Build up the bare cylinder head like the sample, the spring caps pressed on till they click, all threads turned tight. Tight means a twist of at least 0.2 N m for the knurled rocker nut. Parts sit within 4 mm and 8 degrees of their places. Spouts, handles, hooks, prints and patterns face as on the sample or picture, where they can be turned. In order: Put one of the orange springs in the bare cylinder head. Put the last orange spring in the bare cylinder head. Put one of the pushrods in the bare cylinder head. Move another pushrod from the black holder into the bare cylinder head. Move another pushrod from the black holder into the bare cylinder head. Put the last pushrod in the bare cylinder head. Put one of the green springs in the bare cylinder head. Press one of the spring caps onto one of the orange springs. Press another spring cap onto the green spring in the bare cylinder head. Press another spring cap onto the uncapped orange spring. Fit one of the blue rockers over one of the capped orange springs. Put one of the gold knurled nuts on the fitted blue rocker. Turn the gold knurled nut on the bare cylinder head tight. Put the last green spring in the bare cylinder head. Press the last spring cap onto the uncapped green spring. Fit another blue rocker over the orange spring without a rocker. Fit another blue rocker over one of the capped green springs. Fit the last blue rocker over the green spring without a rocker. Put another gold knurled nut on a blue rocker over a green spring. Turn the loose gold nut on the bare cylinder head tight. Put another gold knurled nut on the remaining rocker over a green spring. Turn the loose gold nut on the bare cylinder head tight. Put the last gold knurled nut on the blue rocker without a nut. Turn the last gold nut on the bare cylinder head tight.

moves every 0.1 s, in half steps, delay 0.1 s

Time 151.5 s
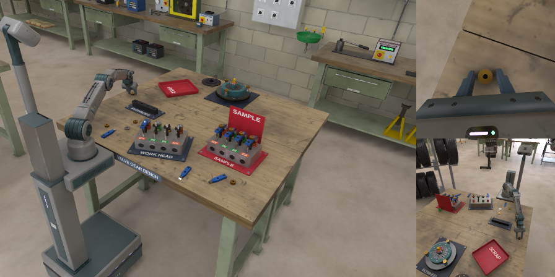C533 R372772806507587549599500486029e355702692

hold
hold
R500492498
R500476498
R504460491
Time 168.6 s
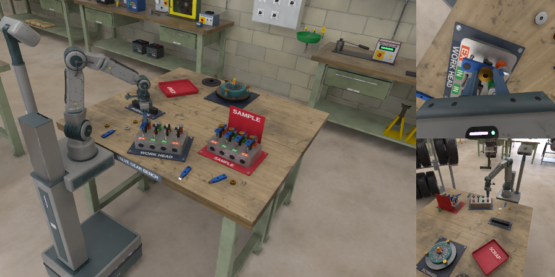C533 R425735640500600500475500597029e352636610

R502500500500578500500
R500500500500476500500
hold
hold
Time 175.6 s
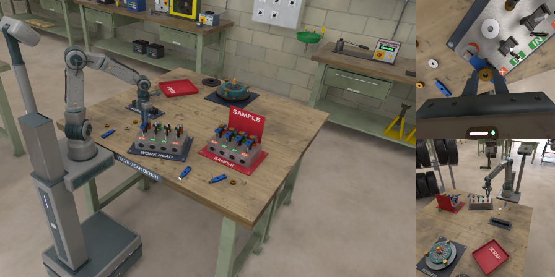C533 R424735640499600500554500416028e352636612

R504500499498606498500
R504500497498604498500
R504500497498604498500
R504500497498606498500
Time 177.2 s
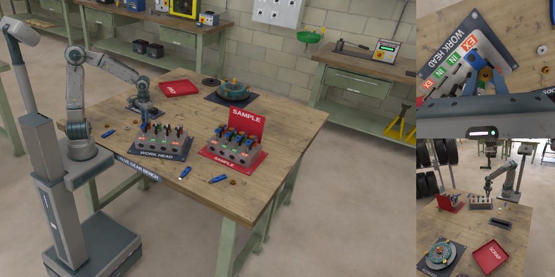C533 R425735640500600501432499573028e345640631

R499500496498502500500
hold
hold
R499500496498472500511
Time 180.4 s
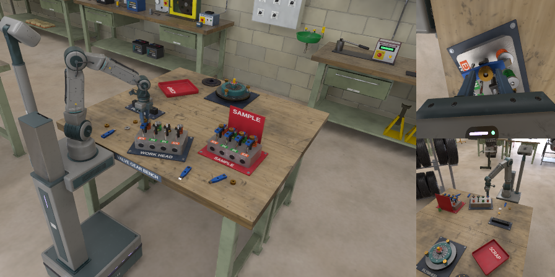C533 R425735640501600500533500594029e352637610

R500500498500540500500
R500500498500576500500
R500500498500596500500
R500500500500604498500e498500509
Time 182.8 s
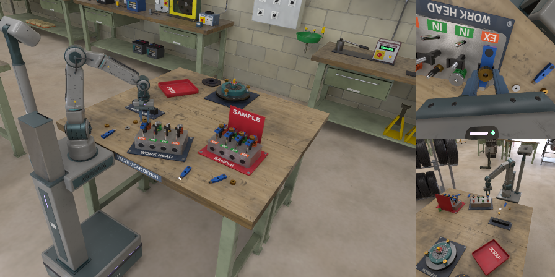C533 R425735640500600501400500498029e348638620

R501500496498606498500
R501500496498606498500
R501500496498602498500
R501500496498586498500
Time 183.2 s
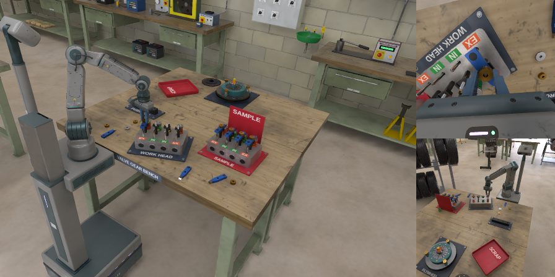C533 R425735640500600501429499570029e344642637

R499500496498566500500
R499500496498536500500
R499500496498512500500
hold
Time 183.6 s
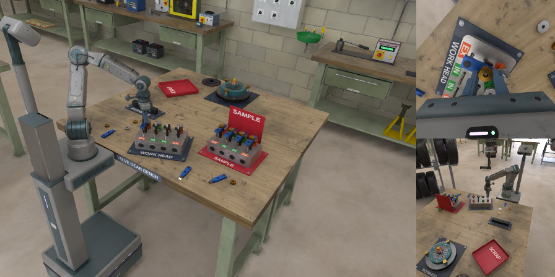C533 R425735640500600501462499592029e342648649

hold
R500500500500500500500
hold
hold
hold
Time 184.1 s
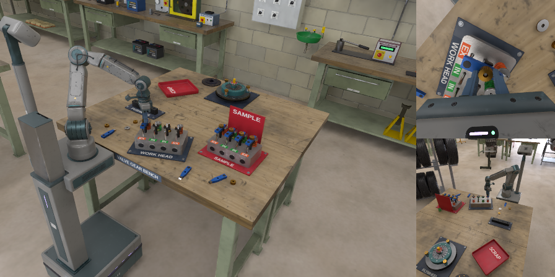C533 R425735640500600501463499593029e342648649

R500500498498472500511
R499498496498444500500
R500498498500420500500
R500498500500402500500
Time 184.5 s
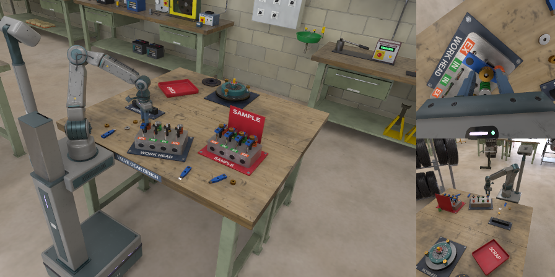C533 R425735640500600500438500579040e343646645

R500498500500394500500e517466407
R500498500500392500500
R502498500502392502500
R500498500500392502500
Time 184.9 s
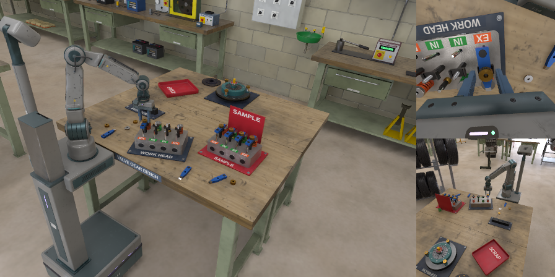C533 R425735640500600500400500500040e347638623

R500498500500392500500
R500500500500394500500
R500500500500394502500
R500500500500392502500
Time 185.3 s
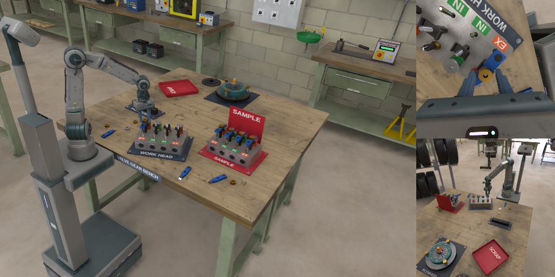C533 R425735640500600500424500435040e350637614

R500500500500392502500
R500500498500392502500
R500500500500392502500
R500500500500392502500
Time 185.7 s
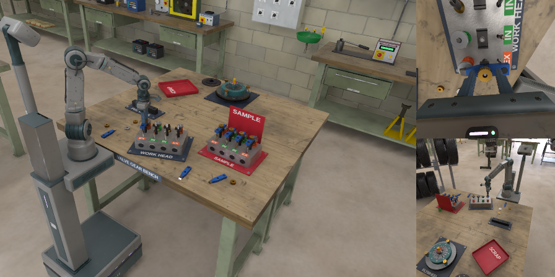C533 R425735640500600500496500400040e351637612

R500500500500392500500
R500500500502392500500
R500500500500392502500
R500500500500392502500
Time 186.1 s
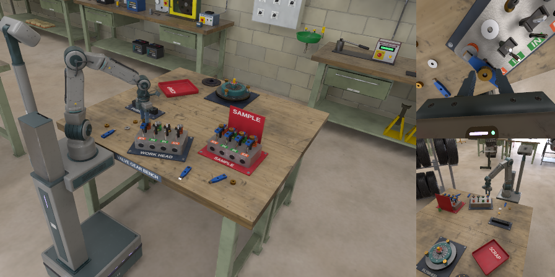C533 R425735640500600500570500429040e352637611

R500502502500392500500
R500502500500392500500
R500500498500392502500
R500502500500392502500
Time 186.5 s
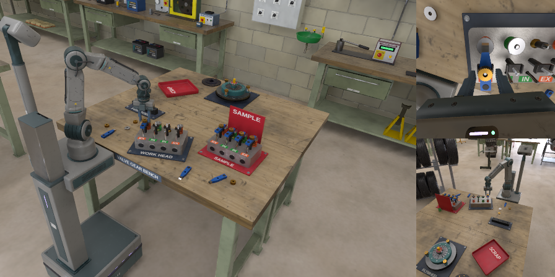C533 R425735640500600499600500503040e352637610

R500502502500392500500
R500502500500396500500
R500502500502412502500
R500502500500438502486
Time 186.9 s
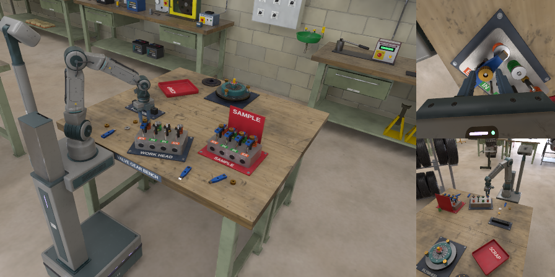C533 R425735640500600500569500573040e352637610

R500500500500488500500
R500500500500540498500
R500500498500578498500
R500500500500600500500e498500511
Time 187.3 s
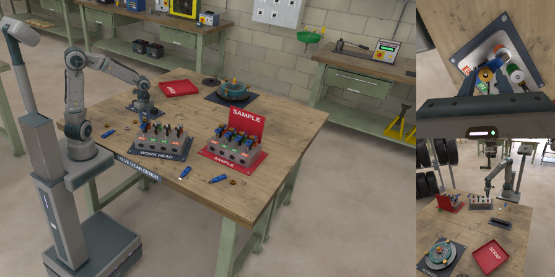C533 R425735640501600500572500570037e352637610

R500500500500608500500
R500500500500608498500
R500500500500608500500
R502500500500610500500
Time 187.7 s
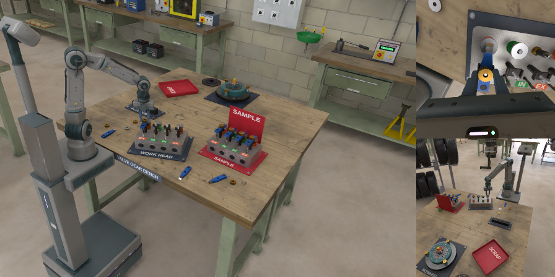C533 R425735640500600500600500497029e352636611

R502500500500610498500
R502500500498610498500
R502500500498610498500
R502500500500608498500e496500511
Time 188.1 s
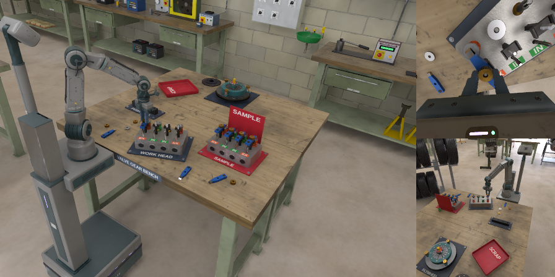C533 R424735640499600500557500418029e352637612

R504500499500608498500
R504500499498610498500
R504500499498610498500
R504500497498608498500
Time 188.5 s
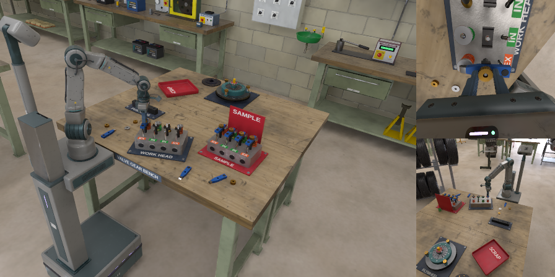C533 R424736640499600501488500401029e351637614

R504500497498608498500
R504500497498610498500
R504500497498610498500e487506539
R504500497498610498500
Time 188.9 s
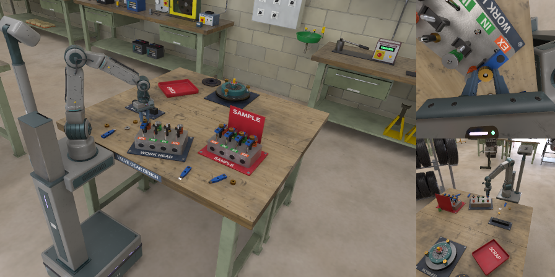C533 R425736640500600501419500441029e350637617

R501500496498610498500
R501500496498610500500
R501500496498610500500
R501500496498606500500
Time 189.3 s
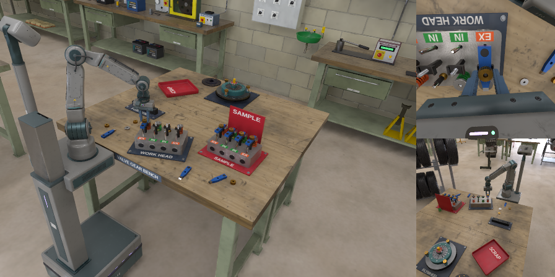C533 R425736640500600501402500520029e346640630

R501500496498588500500
R501500496498566500500
R499500496498538500500
hold
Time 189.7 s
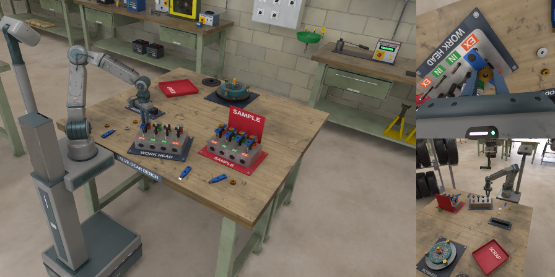C533 R425736640500600501430499571029e343646646

hold
R499498496498474500510
R499498496498444500500
R499498496498420500500
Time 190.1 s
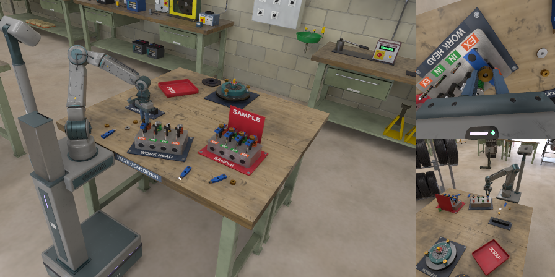C533 R425736640500600501422500563039e343646646

R500498500500404500500
R500498502500396500500
R500498500500396500500
R500498500500396502500
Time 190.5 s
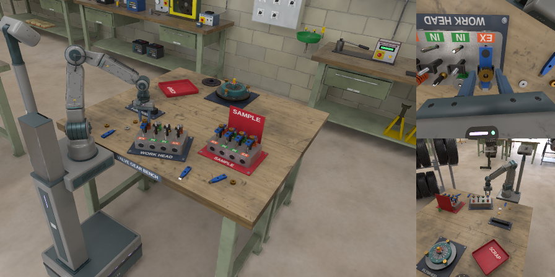C533 R425735640500600500400500496039e345640631

R500498500500396502500
R502498500500396500500
R500500500500396500500
R500500500500398502500
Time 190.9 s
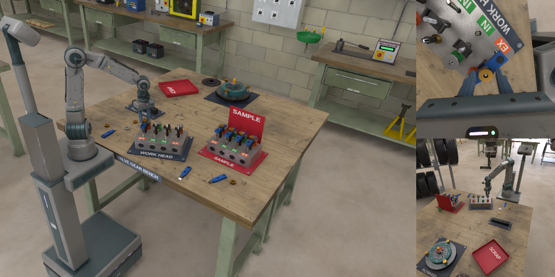C533 R425735640500600500433500426039e350637617

R500500500500398502500
R500500500500396502500
R500500498500396502500
R500500500500396502500
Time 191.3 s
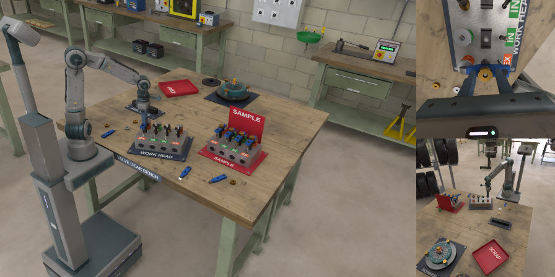C533 R425735640500600500505500400039e351636613

R500502500500396502500
R500502500502396500500
R500502500502396500500
R500502500500394502500
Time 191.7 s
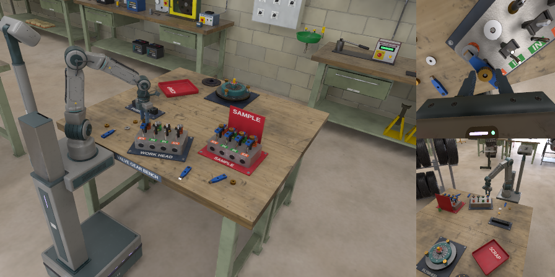C533 R425735640500600500574500433039e352636612

R500502500500398502500
R500502500500414500500
R500500498500438500487
R500500500500490500500
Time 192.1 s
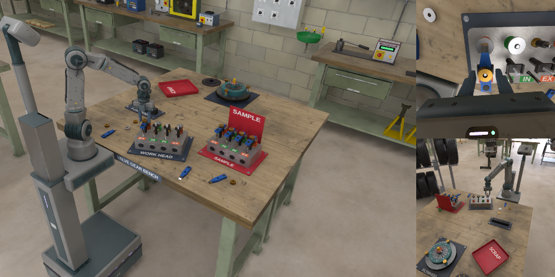C533 R425736640500600500600500496039e352636611

R500500502500540500500
R502500502500576498500
R502500502500596498500e496502509
R502500502500604498497
